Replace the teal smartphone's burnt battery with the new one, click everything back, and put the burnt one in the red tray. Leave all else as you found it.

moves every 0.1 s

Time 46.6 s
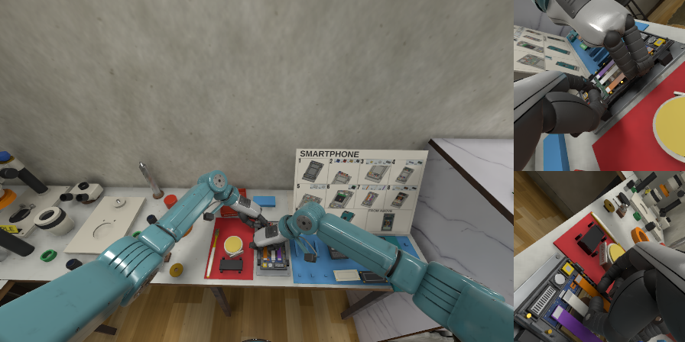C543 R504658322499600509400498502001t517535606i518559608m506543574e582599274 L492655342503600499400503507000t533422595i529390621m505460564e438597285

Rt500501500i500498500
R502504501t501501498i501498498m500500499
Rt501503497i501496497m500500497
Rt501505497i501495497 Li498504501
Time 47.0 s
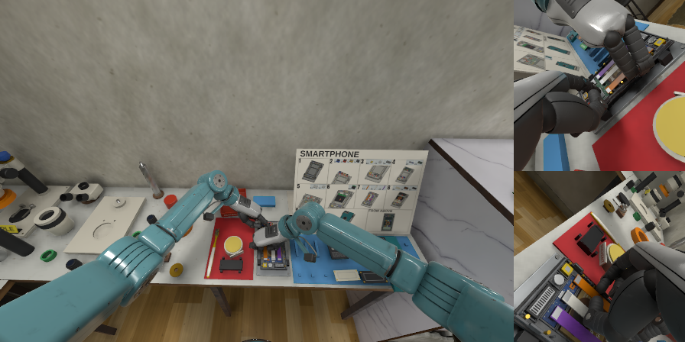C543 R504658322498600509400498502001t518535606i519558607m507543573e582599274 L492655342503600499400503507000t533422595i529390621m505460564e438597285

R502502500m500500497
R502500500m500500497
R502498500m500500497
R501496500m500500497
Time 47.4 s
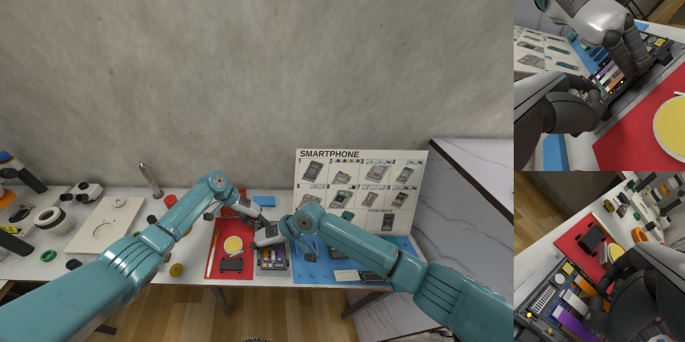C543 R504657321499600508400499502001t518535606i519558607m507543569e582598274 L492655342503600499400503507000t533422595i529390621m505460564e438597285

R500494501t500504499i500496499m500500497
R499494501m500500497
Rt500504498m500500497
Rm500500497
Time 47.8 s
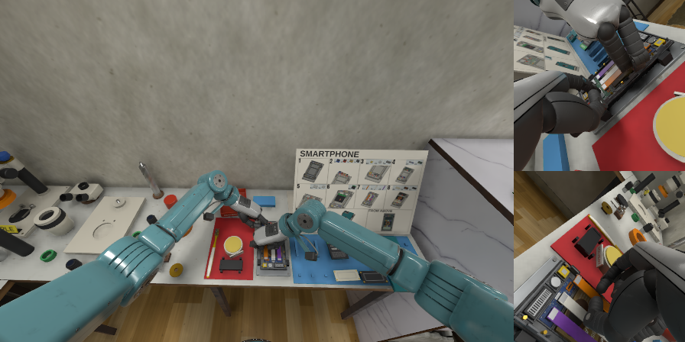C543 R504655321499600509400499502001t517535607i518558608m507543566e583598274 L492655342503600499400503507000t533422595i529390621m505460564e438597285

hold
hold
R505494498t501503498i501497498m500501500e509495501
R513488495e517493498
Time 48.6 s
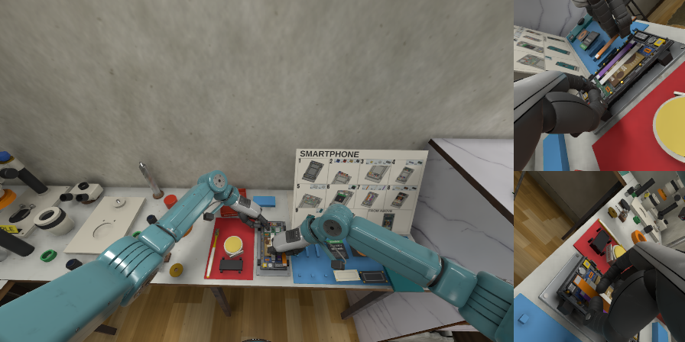C543 R520651314499600509400499502001t518535606i518558608m507544566e599594267 L492655342503600499400503507000t533422595i529390621m505460564e438597285

R541516481t500504499i500497499
R531528486
R517529493
R506522498t500502499i500498499
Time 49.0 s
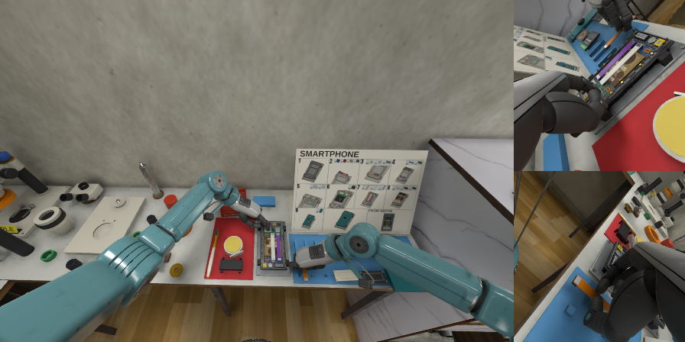C543 R534660308499600509400498502001t517535607i518558608m507544566e607592258 L492655342503600499400503507000t533422595i529390622m505460564e438597285

R500512500t500501499i500499499 Li499503502
R500505501t500499500i500501500
Rt500498500 Li499503501
Rt500497500i500502500 Li499505501
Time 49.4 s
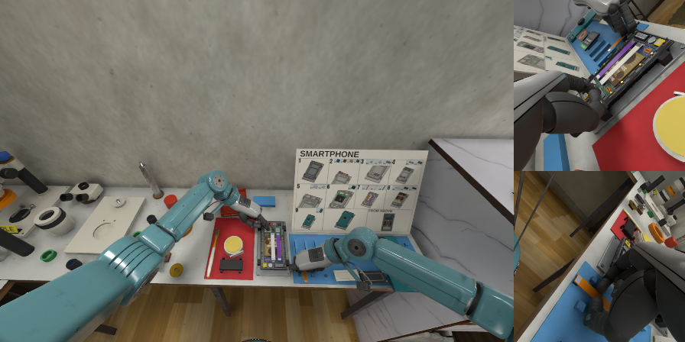C543 R534663307499600509400499502002t517534607i518558608m507544566e606593258 L492655342503600499400503507000t533422595i529390622m505460564e438597285

Rt500497500i499503500
Rt500499500 Li499503501
Ri500502500m500499503 Li498503501
hold
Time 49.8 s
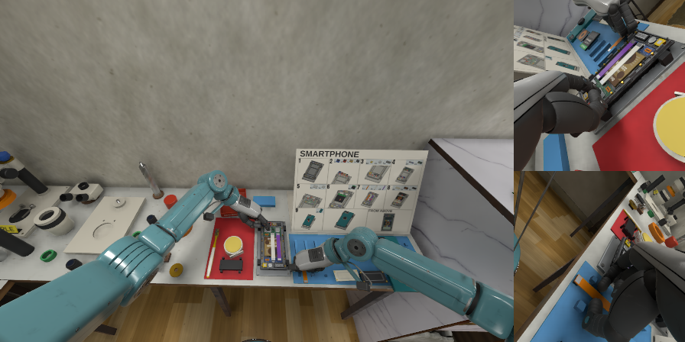C543 R534663307499600509400499502005t517532606i518561608m507544566e606593258 L492655342503600499400503507000t533422595i529390621m505460564e438597285

Rm500500503
Rm500500504
Rm500500504
Rm500500504
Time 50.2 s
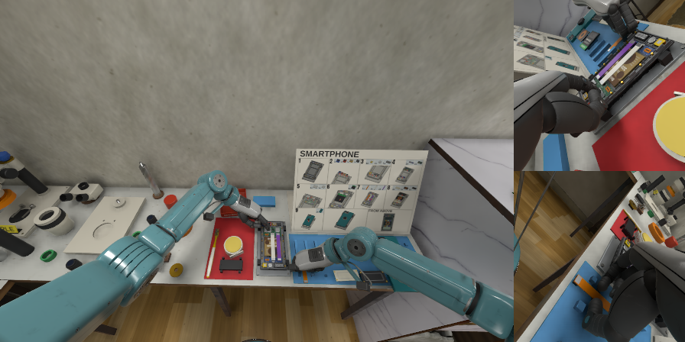C543 R534663307499600509400499502005t517532606i518562608m507543571e606593258 L492655342503600499400503507000t533422595i529390621m505460564e438597285

R500499500
R500491500499500500500
R499483502498500499500t500497500i499502500
R490476508494500496500t500492500i499508499
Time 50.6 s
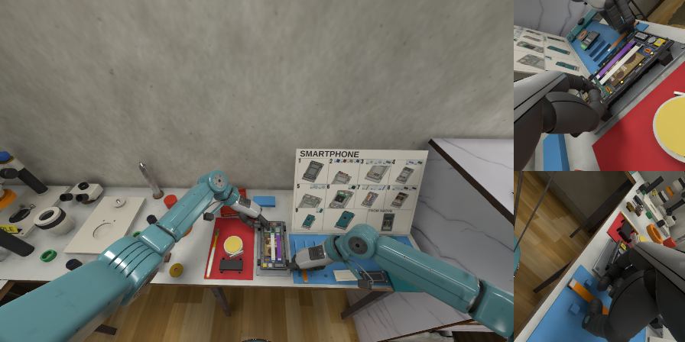C543 R533660307499600507400499502006t517532606i518562608m507543574e606592259 L492655342503600499400503507000t533422595i529390621m505460564e438597285

R478474514489499494500t499487501i498513499
R462482523486499492500t498487501i499514500
R452494529484499491500t499490501i499509500
R452502529485499492500t499495500
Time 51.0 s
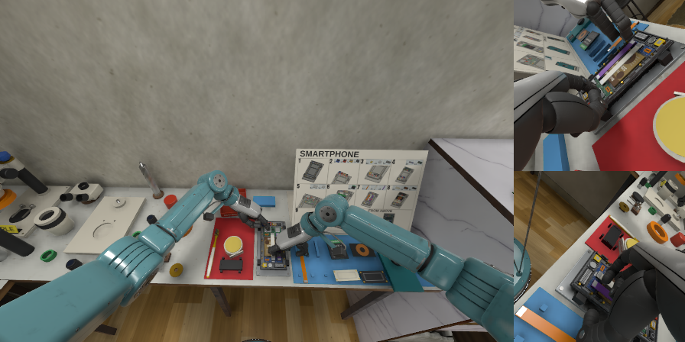C543 R519652315510599488401510500028t516518607i516577608m507543574e590593276 L492655342503600499400503507000t533422595i529390621m505460564e438597285

R459506524488499493500
R474511515493500495500
R487514508497500498500
R496510504
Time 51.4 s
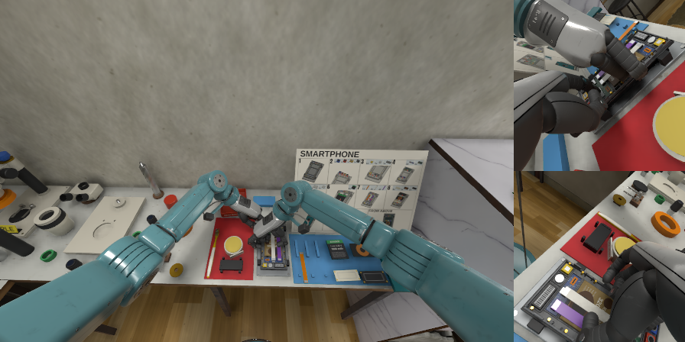C543 R507656322518595476402518497030t515516607i516578608m507543574e569591286 L492655342503600499400503507000t533422595i529390621m505460564e438597285

R499504502500500500500
Li499504502
hold
hold
hold
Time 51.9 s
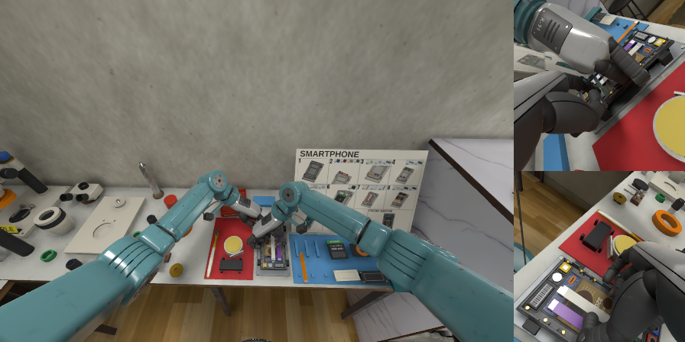C543 R507657322518595476402518497030t515516607i516578608m507543574e568591286 L492655342503600499400503507000t533422595i529390622m505460564e438597285

hold
R500502500
R500504500
R500505500
R500505501t501502499i500497500
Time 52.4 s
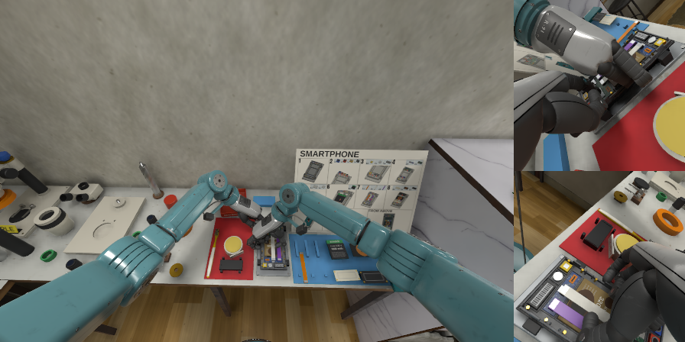C543 R507658322518595476402518497030t515516607i516578608m507543574e568592286 L492655342503600499400503507000t533422595i529390622m505460564e438597285

R500504501t501504499i500496500
R501504500i500499500 Li498503501
R501504500t500501500i500499500
Rt500503500i501497499m500500499
Rm500500497
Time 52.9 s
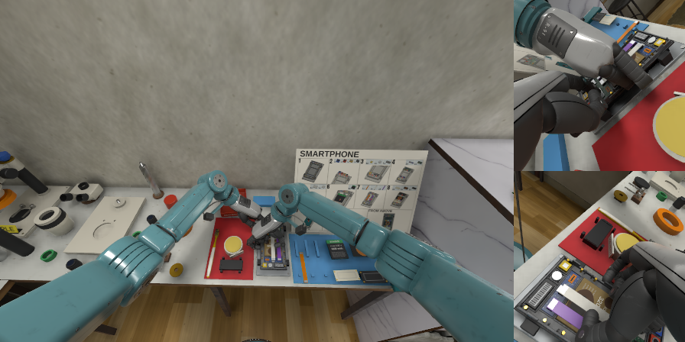C543 R506659322518595476402518497027t517518606i516576607m507543573e567592286 L492655342503600499400503507000t533422595i529390621m505460564e438597285

R500503500t500504499i501496499
R500503500
R499503500i500496499m500500498
R498501500t499504499i500495499
R497500500t499505499i500494499m500500498
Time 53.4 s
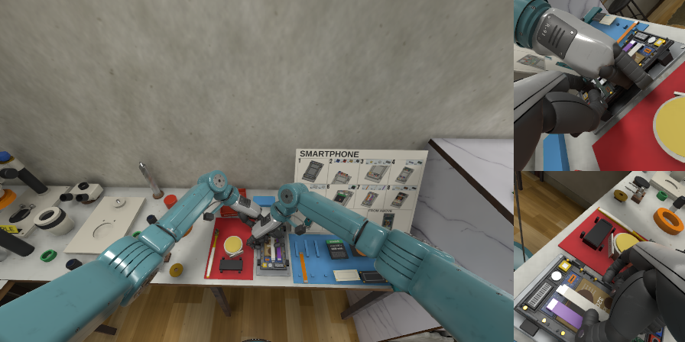C543 R506658322518595476402518497026t517518607i516575607m507544569e567592286 L492655342503600499400503507000t533422595i529390621m505460564e438597285

R496498500t499506499m500500498
R497497500t500507498i501494498
R497496500t500508498i501494498m500501498
R499496500t501506499i501494499m500501498
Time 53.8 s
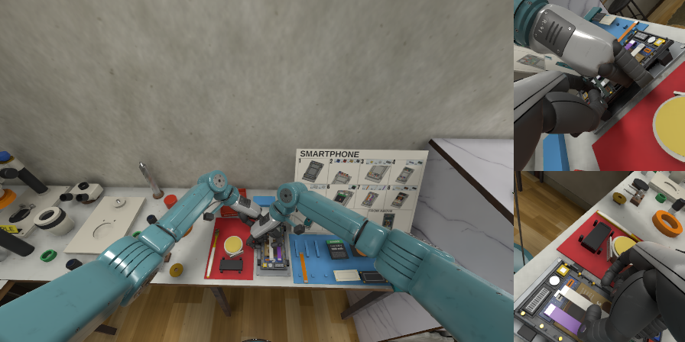C543 R505657322518595476402518497017t517525605i517569606m507544567e567591286 L492655342503600499400503507000t533422595i529390621m505460564e438597285

R501495500503501502500t500496501i499504502m499500506 Li499504501
R503494500506501504500t500496501i500502502m500499508
R506495498509501507500t500502501
R506497497511501509500t501510500
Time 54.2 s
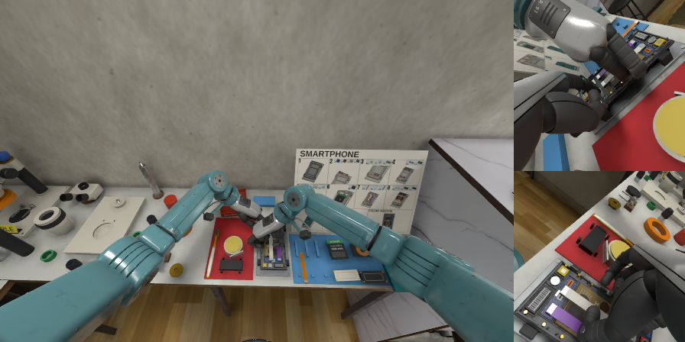C543 R506655322510598486401510500018t517524606i517571608m507543574e573593284 L492655342503600499400503507000t533422595i529390621m505460564e438597285

R507500496513501510500t501511500
R507501496512501509500t500499499i500496499m500500499e528506481
R505501497507501506500t500496500i500498500m499500500 Li498504502
Rt500498500i501493500
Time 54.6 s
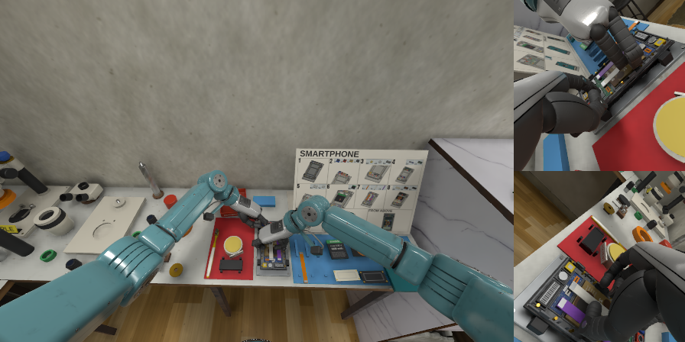C543 R508655321500600500400500502014t517527606i517569607m506543574e584595276 L492655342503600499400503507000t533422595i529390621m505460564e437597285

Ri500496501
Rt500504500i500495500
Ri500495500
Rt500503500
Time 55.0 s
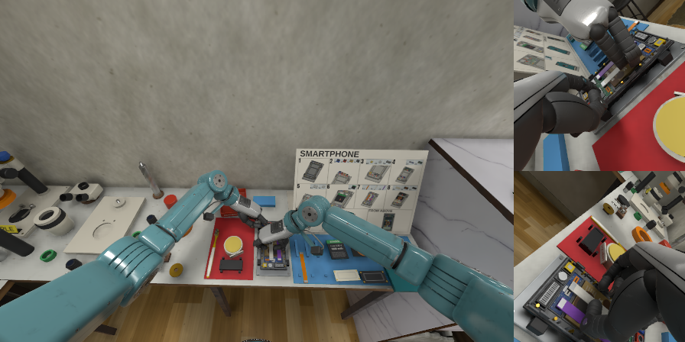C543 R508655321499600500400500502007t518531606i518563608m506543574e584596276 L492655342503600499400503507000t533422595i529390621m505460564e438597285

hold
Rt500502500i500498500
Rt500499499i500497499
R501500501t500499500i500499500
R502501501501500501500t500500499i500498499
R503501501501500502500t501504499i501495498m501500497
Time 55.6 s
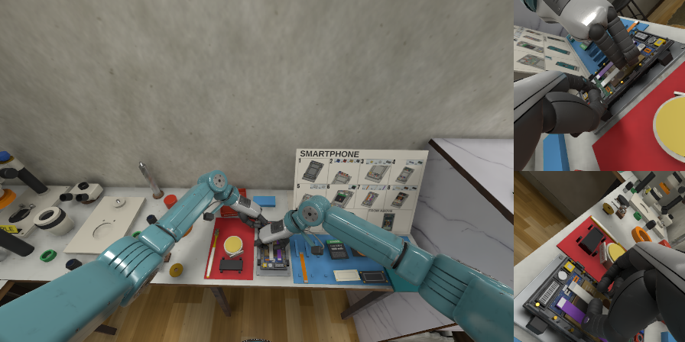C543 R508655321499600500400499502005t517532606i518560608m506543574e585596276 L492655342503600499400503507000t533422595i529390621m505460564e438597285

R503501501500500503500t500500501i500499499m501500500
R502502501t500502500i500498499m500500499
R501504500t500500501i500503501m500500502
R500505500
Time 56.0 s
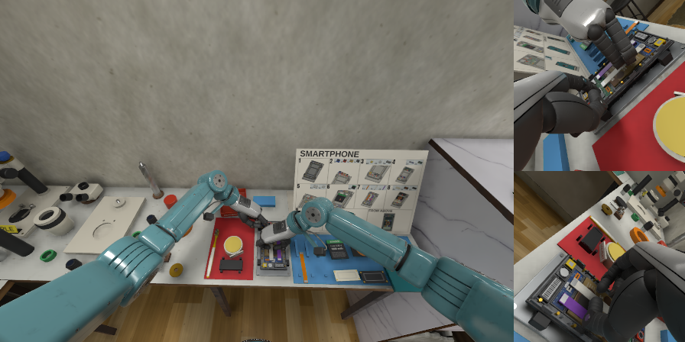C543 R509656321496600500400496502002t518534606i518558607m506543573e585596275 L492655342503600499400503507000t533422595i529390621m505460564e438597285

R500506500
R500506500
R500506501
hold
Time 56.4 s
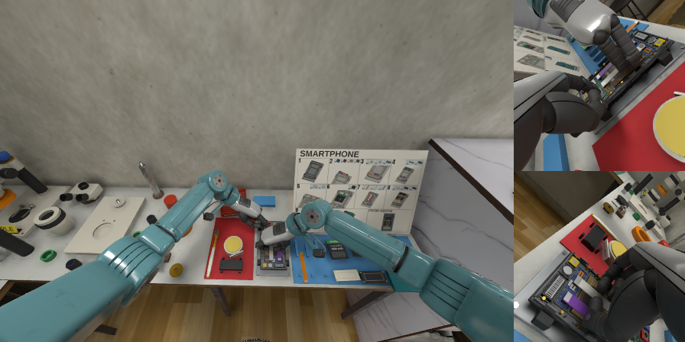C543 R509658321496600500400496502002t518534606i519560607m507543575e585597275 L492655342503600499400503507000t533422595i529390621m505460564e438597285

hold
R501503500t500503501i500497501
Rt499504501i500495501
Ri500495500 Li499504501
Rt500499499i500499499
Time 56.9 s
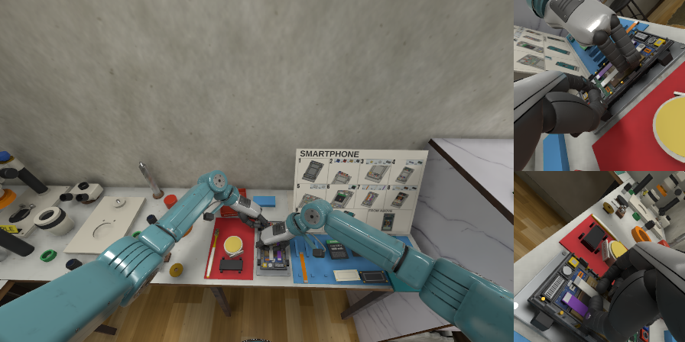C543 R509657321496600500400496502000t518536607i518558609m507543575e585597275 L492655342503600499400503507000t533422595i529390621m505460564e438597285

Rt500502498i500497498m500500498
Rt501504497i501495497m500500497
Rt501505498m500500497 Li499505502
R502501501m500500497
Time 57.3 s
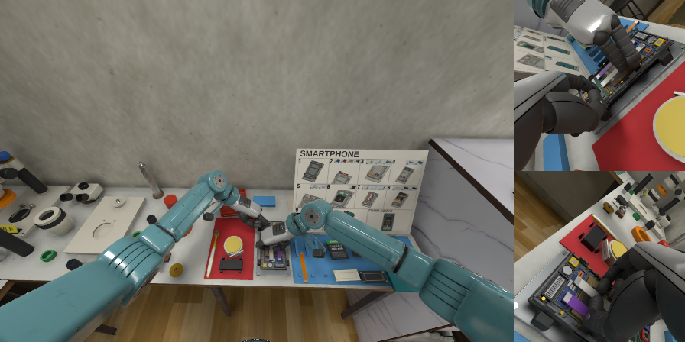C543 R509658321496600500400496502000t518535606i518558608m507543572e585597275 L492655342503600499400503507000t533422595i529390621m505460564e438597285

R501500500m500500497
R501498500m500500497
R501495500
R501494501t500506497i501494497m500500497
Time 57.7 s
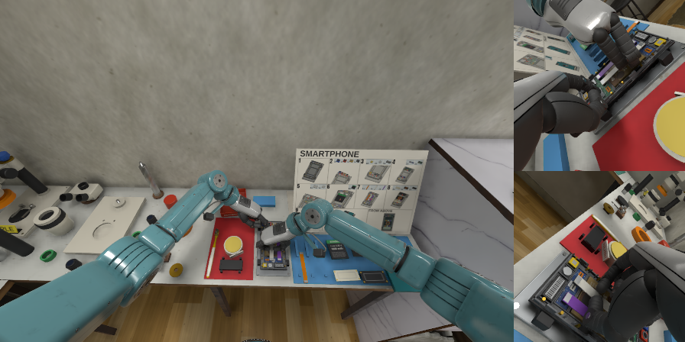C543 R509656321497600500400497502000t518535606i518558608m507543569e585596275 L492655342503600499400503507000t533422595i529390621m505460564e438597285

R500495501
Rm500500497
R500499501
Rm500500497 Li498505502
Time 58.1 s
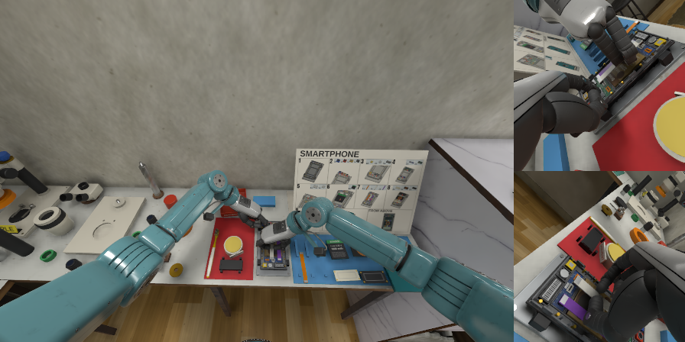C543 R509655321496600500400496502000t518535606i518558608m507543565e586596275 L492655342503600499400503507000t533422595i529390621m505460564e438597285

hold
R501499500
R505494499t500505498i501495498m500502499
R511490496t500504498i501496498
